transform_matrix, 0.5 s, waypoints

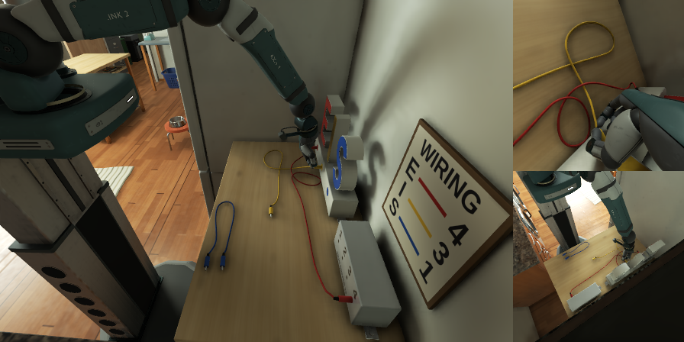R 659 205 34, 36 -50 -79, 1 85 -53, 0, tips 18 36 106, 19 55 108, 7 44 67. Base. Camera 503 -453 541, -5 78 -62, 100 5 -3
matrix: -0.934 0.008 0.356 0.659 -0.182 0.849 -0.496 0.205 -0.306 -0.528 -0.792 0.034; gripper: 0.000; thumb: 0.018 0.036 0.106; index: 0.019 0.055 0.108; middle: 0.007 0.044 0.067
base: 0.000 0.000 0.000

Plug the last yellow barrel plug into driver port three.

matrix: -0.934 0.006 0.357 0.658 -0.183 0.849 -0.495 0.206 -0.306 -0.528 -0.792 0.034; gripper: 0.012; thumb: 0.017 0.028 0.107; index: 0.017 0.066 0.108; middle: 0.006 0.043 0.074
